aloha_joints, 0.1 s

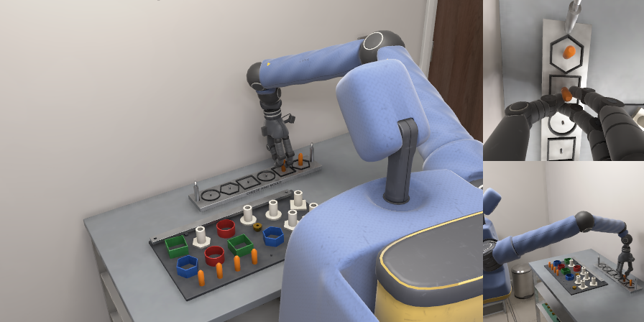R joints 110 14 -132 65 -72 34 -50, 947 -194 854, -9 -9 -99, -99 -12 10, 0, tips 0 -9 174, 15 18 179, -15 -1 173. Torso joints 563. Base. Camera -563 487 1822, 82 -29 -50, -36 -93 -6
[1.924, 0.240, -2.310, 1.137, -1.259, 0.585, -0.876, 0.00, 0.000, -0.009, 0.174, 0.015, 0.018, 0.179, -0.015, -0.001, 0.173, 0.563, 0.000, 0.000, 0.000]

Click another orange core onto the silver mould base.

[1.930, 0.250, -2.302, 1.151, -1.258, 0.584, -0.874, 0.00, 0.000, 0.015, 0.161, 0.015, -0.013, 0.166, -0.015, -0.011, 0.167, 0.562, 0.000, 0.000, 0.000]
